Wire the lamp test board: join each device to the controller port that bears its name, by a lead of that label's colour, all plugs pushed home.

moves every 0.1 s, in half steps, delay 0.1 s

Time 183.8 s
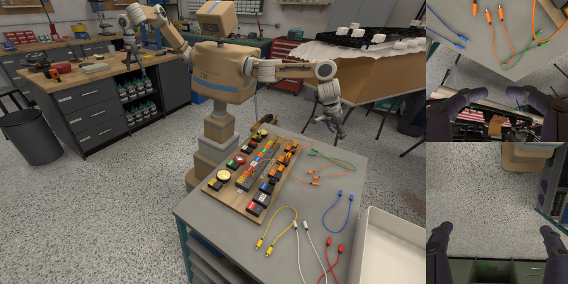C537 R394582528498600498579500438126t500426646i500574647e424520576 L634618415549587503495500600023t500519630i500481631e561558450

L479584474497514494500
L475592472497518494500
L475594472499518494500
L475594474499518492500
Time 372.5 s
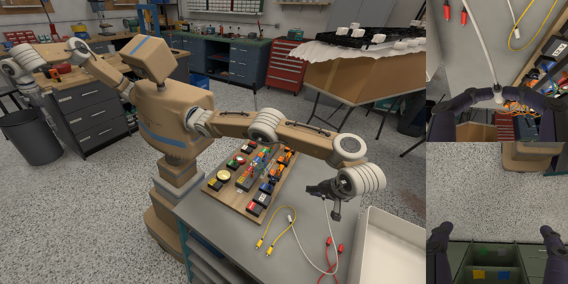C537 R323609430499600498579500438126t500426646i500574647e352547479 L593632348517587546406500534008t500514630i500489629e541576370

R500490504e504494496 L498488504e498494498
R500476504e506480495 L498474504e496478498
R500460504e507466493 L498460504e496464498
R500446504e513458489 L500448502e498456500
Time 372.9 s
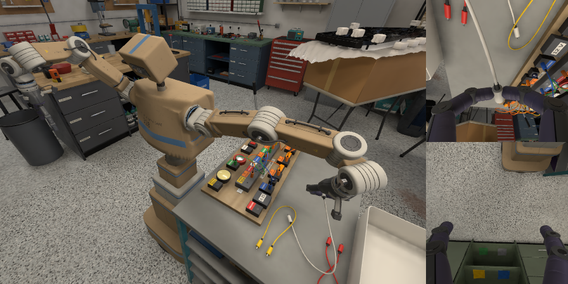C537 R323605430499600498578500438126t500426646i500574647e353542479 L593628348517587546406500534008t500514630i500489629e540571370

R500442504e514456482 L500442502e498452500
R500446504e509458487 L498444504e498452500
R500450502e505456491 L498446504e500454500
R498454504e501458494 L498450504e500456500
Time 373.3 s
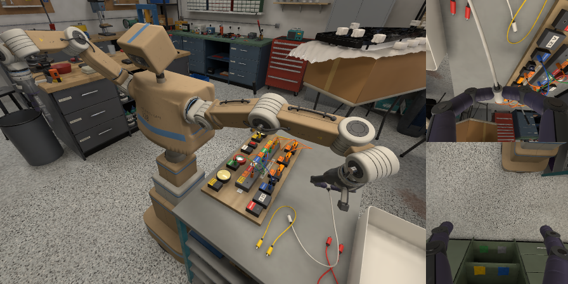C537 R323595430498600498579500438126t500426646i500574647e354535478 L593619348517587546406500534008t500514630i500489629e540563370

R498454504e502458496 L498452504e500458498
R498454504e502456496 L498452504e500456498
R500456502e501458494 L500454504e500458498
R500466502e494460501 L500464504e500460496
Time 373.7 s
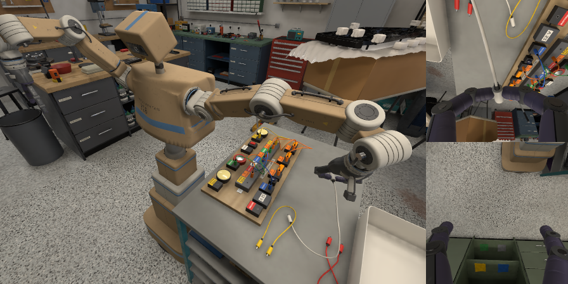C537 R323585430498600498578500438126t500426646i500574647e354523477 L593608348517587546406500535008t500514630i500489629e540551370

R500480504e496474500 L498478504e500476496
Le500494498
hold
hold
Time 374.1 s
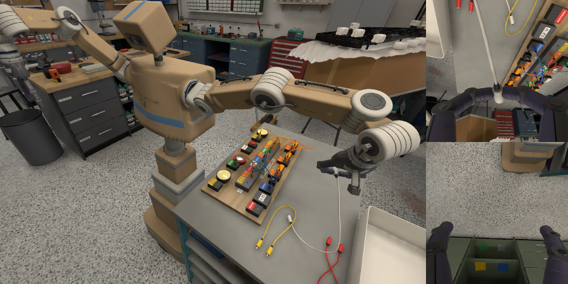C537 R323582430499600499579500438126t500426646i500574647e353520478 L593605348517587546406500534008t500514630i500489629e540547369

hold
B496499500
B489497500
B480495500
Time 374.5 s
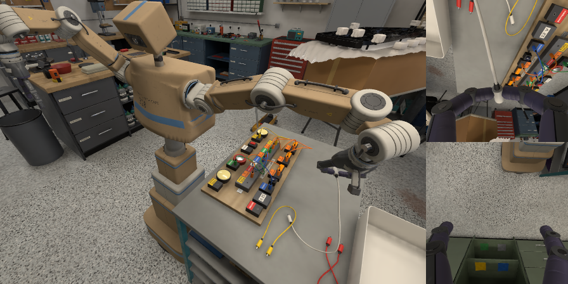C537 R323582430499600499579500438126t500426646i500574647e353520479 L593605348517587546406500534008t500514630i500489629e540547370

B472492501
B464490501
B457488501
R500500504 B451487501
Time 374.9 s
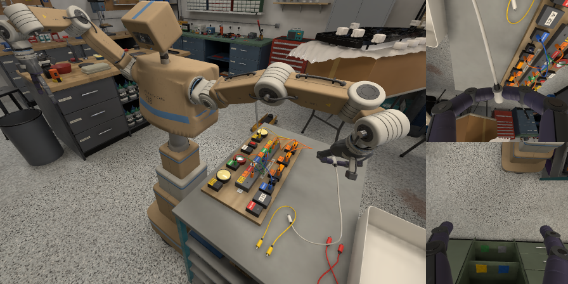C537 R329581443499600498579500438126t500426646i500574647e358519490 L599604361517587546406500534008t500514630i500489629e545547381

B445486501
B440484501
B436483501
B433482502
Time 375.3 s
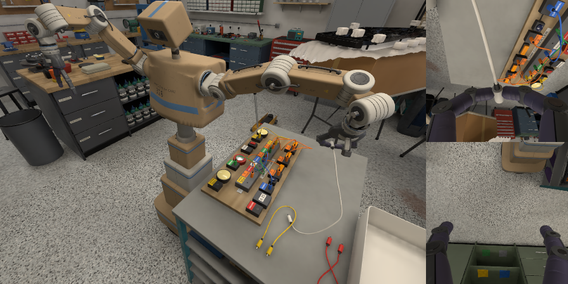C537 R340581468499600498579500439126t500426646i500574647e370520517 L610605387516587546406500534008t500514630i500489629e557547409

B431482502
B427480501
B427480501
B429481501
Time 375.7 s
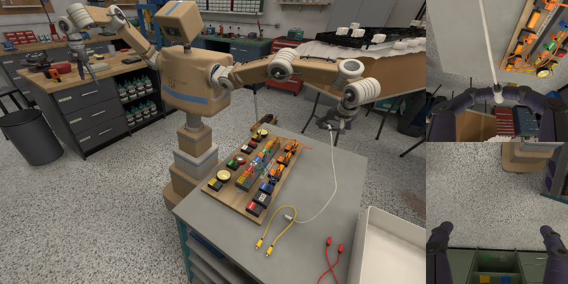C537 R350581492499600498579500439126t500426646i500574647e378520537 L621605412516587546406500534008t500514630i500489629e566547430

B430481502
B432482502
B436483501
B440484501
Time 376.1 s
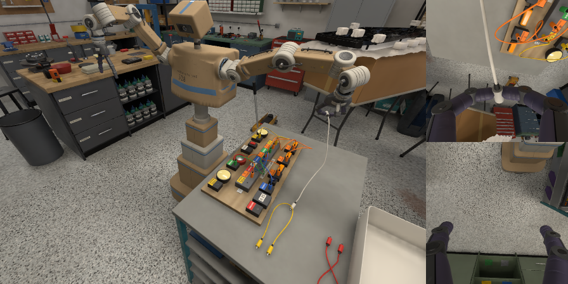C537 R363581522499600498579500439126t500426646i500574647e393520571 L634605444516587546406500533008t500514630i500489629e581547465

B446485501
B450487501
B457489501
B464490501
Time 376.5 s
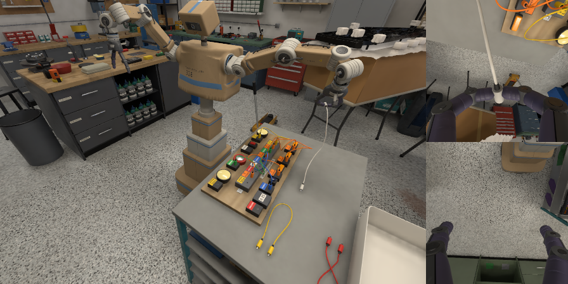C537 R370582540499600498579500439126t500426646i500574647e399520586 L641604462516587546406500533008t500514630i500489629e587547480

B471492501
B479494500
B488497500
hold
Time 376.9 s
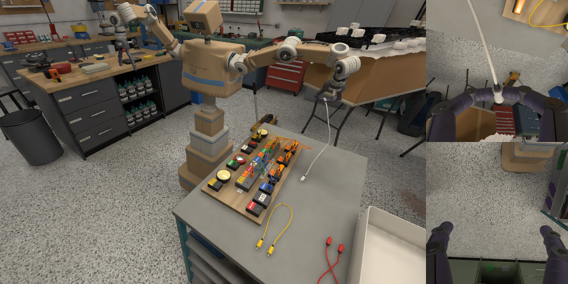C537 R375581551498600498580500439126t500426646i500574647e405520599 L646604474516587546406500533008t500514630i500489629e593547494

hold
hold
hold
hold
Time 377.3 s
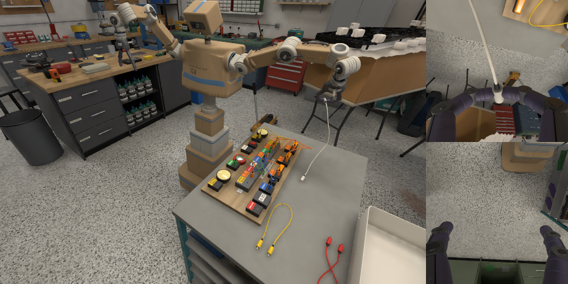C537 R375582550499600499580500440126t500426646i500574647e405520599 L646605473516587547406500533008t500514630i500489629e593547494

hold
hold
hold
hold
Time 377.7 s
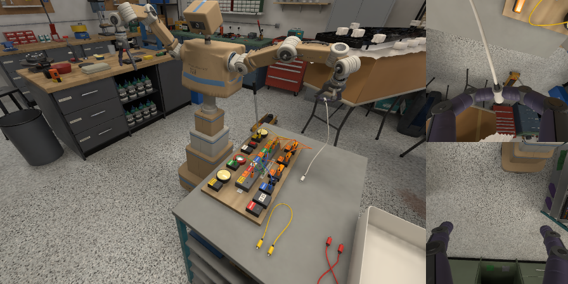C537 R375581550499600498580500439126t500426646i500574647e405520599 L646604473516587546406500533008t500514630i500489629e593547494

hold
L475502492495494490500
L449510477488488479500
L426518463481482470500t500490494i500515491
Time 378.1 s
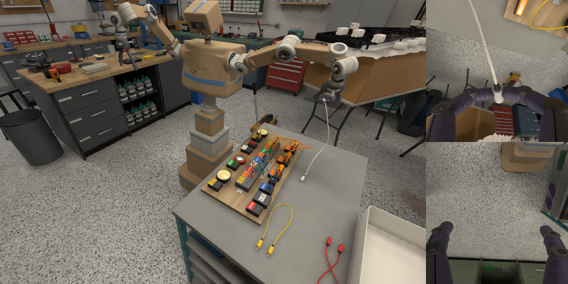C537 R375581551498600498580500439126t500426646i500574647e405520599 L644605472519587545405505530008t500514630i500489629e590546493

L413522457476476462500t500488492i500518488
R500498504 L411524455472472461500t500486491i500520486
L415524458468472461500t500484489i500523483
L422524462464474463500t500482488i500525481
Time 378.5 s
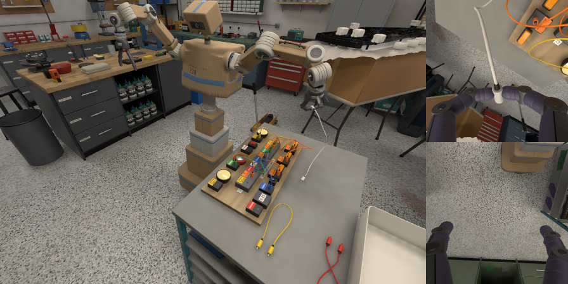C537 R375581550499600498580500440126t500426646i500574647e405520599 L627611462536587535407534511008t500514630i500489629e563541483

L424522464462474462500t500481486i500527478
L426520465460474466500t500482487i500526480e386514508
L426520465459474468500i500526479e397516517
L426520463457474468500t500484489i500524482e402522520
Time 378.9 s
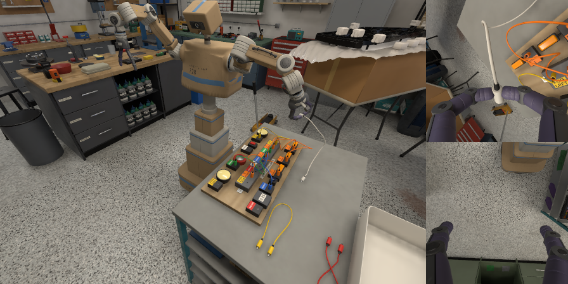C537 R375581550499600498580500439126t500426646i500574647e405520600 L612616453553582520419556481008t500513630i500489629e536544481

L428522463455476468500t500482487i500526479e406532524
L430520465453478473500i500526480
L430522465451480475500i500526479
L428520463449480475500t500481486i500527478
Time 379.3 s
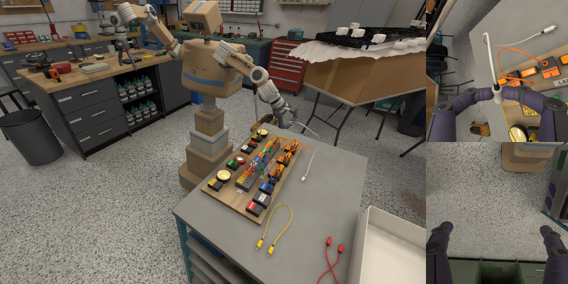C537 R375581550499600498580500440126t500426646i500574647e405520599 L597621444568573504438560450008t500513630i500489629e517550486

L426522463449482477500
L424524462446484479500t500483488i500525481
L424526462446486481500
L419530458444486482500t500487491i500520486
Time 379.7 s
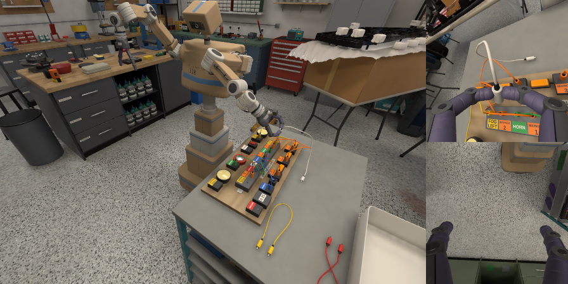C537 R375581550499600498580500440126t500426646i500574647e405520599 L582626436579560489455545423008t500513630i500489629e503559492

L419536456444488484500t500485489i500523483
L423550458446492487500t500483488i500525481
L430562461453494491500t500485489i500523483
L453562475471496495500t500483488i500525481
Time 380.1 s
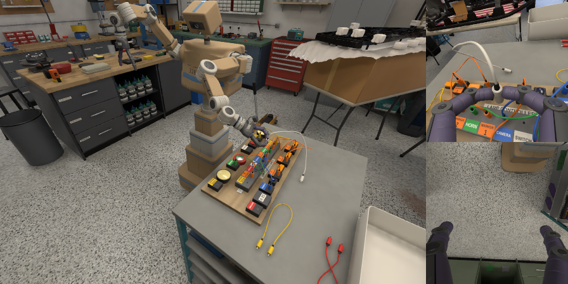C537 R375581550499600498580500440126t500426646i500574647e405520599 L565635426586544475465516408008t500513630i500489629e495573497

L477552488488500499500
L494530499
Lt500486491i500521485
L502498502500500500500t500489493i500517489
